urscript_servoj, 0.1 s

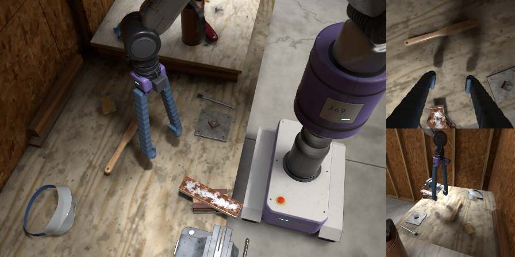R joints 55 39 99 6 44 59, 453 -562 133, 4 7 -100, -87 49 0, 86. Torso joints 211. Camera 1052 -299 1139, -55 -15 -83, -25 97 0
servoj([0.9672, 0.6791, 1.7230, 0.1018, 0.7755, 1.0364])
rq_move(139)
set_torso([0.211])

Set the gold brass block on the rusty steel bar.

servoj([1.0174, 0.6984, 1.6789, 0.0609, 0.7843, 1.0954])
